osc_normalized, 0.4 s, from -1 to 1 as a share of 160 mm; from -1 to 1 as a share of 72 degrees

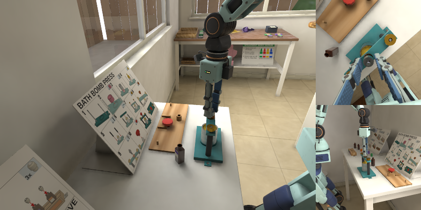R 355 -183 162, 0 0 -100, -49 -87 0, 35. Base. Camera 387 431 533, 22 -83 -50, -97 -23 -5

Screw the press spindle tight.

[0.001, 0.003, 0.006, -0.004, 0.001, 0.629, 0.50, 0.000, 0.000, 0.000]
